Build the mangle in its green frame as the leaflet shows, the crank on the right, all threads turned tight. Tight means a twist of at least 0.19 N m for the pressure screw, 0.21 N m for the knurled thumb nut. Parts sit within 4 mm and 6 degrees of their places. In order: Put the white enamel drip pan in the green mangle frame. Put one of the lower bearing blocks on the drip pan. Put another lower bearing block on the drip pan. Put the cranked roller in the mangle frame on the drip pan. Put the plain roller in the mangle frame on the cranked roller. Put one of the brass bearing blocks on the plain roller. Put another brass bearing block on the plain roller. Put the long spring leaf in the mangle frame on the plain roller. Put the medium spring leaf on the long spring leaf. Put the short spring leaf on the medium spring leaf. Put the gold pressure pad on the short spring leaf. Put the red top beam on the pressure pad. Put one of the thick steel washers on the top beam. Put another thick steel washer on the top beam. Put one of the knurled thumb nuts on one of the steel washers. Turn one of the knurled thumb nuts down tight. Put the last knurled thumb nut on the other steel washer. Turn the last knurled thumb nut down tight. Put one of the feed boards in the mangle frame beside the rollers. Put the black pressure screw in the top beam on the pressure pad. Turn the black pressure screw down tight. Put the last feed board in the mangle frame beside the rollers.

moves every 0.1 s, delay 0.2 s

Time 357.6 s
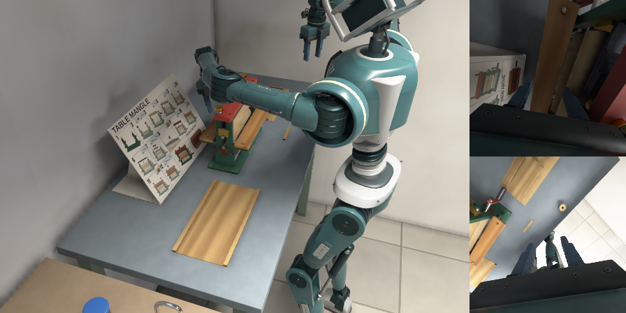C537 R573661623498600501582501557050e645624644 L486696584521598493592478467060e493636515

L496447494501511502500
L499451482501519503500
L502459468502526503500
L504474455502529503500e484480454
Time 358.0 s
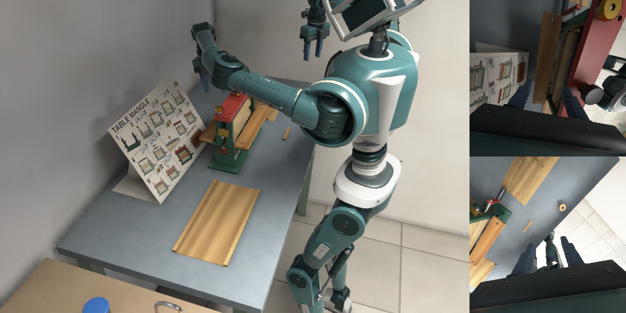C537 R574661623498600501582501557050e645624644 L483674584519598492589480459060e494625516

L506489446503530503500e482488442
L507498442503529502500e485495438
L507500440503528502500e489501437
L508501439503527502500
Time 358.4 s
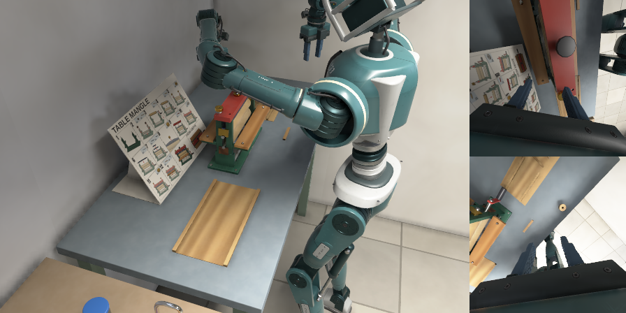C537 R574661623498600501582502557050e645624644 L485662566509599490566487426060e488616496

L508501440503527501500
L508501439503528500500
L508501440503528500500
L509501441503528500500
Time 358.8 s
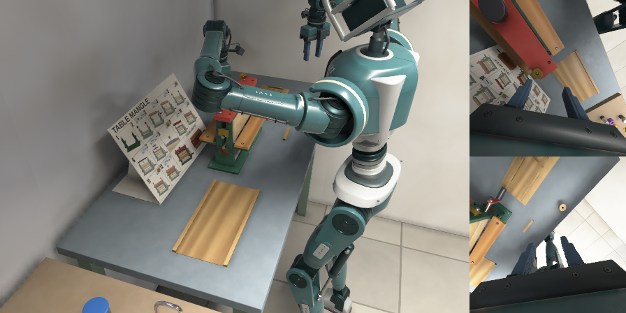C537 R573661623498600501582502557050e645624644 L488662540502600494531493405060e485618469

L509501442503527500500
L507501451503522499500
L505501464502516499500
L503501481501509500500
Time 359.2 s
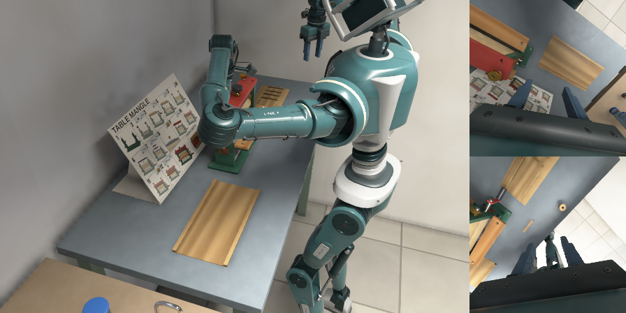C537 R573661623498600501582502557050e645624644 L491662514499600499489499401060e491624441

hold
L500500500
L500500500499500499500
hold
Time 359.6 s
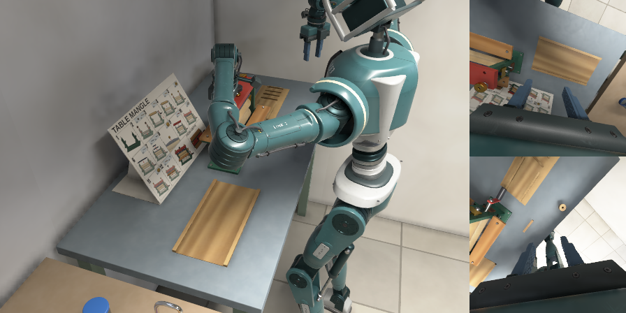C537 R574661623498600501582501557050e645624644 L493662504499600502474501403060e497628431

hold
hold
hold
hold
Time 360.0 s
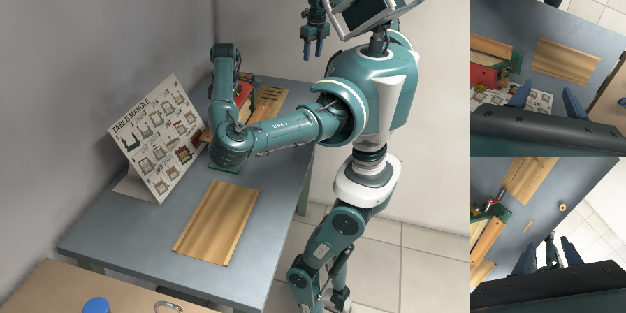C537 R573661623498600501582501557050e645624644 L493662504500600501474501403060e497628431

hold
hold
hold
hold
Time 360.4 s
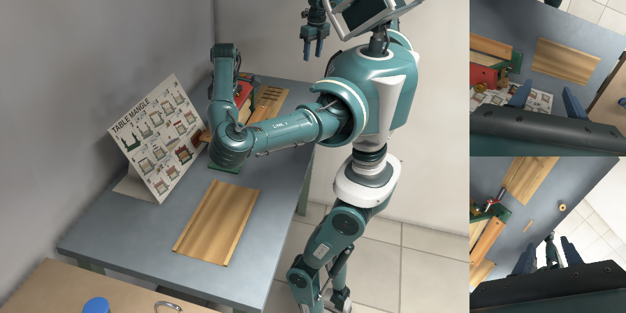C537 R573661623498600501582501557050e645624644 L493663504500600501474501403060e497628431

hold
hold
hold
hold
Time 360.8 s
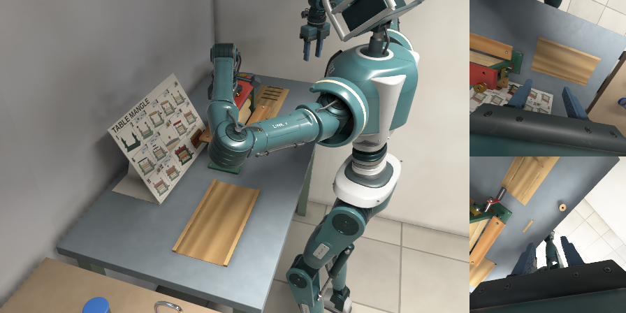C537 R573661623498600501582501557050e645624644 L493663504500600501474501403060e497628431

done
